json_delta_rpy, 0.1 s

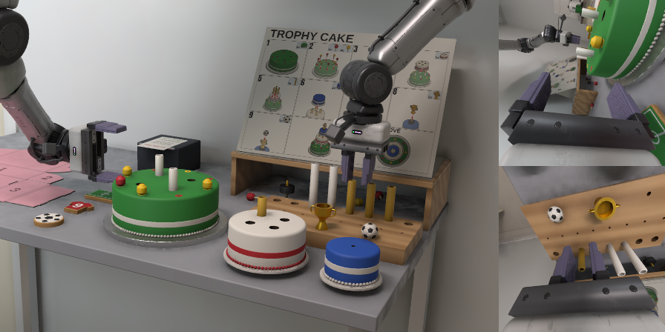R -141 -310 128, 0 0 -100, 67 74 1, 26. L 149 96 110, -64 -77 0, 0 0 -100, 94. Base. Camera -1219 235 465, 92 -29 -26, -29 -96 4

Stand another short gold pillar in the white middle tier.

{"right": {"position": {"x": 3.3, "y": -20.5, "z": -2.0}}}
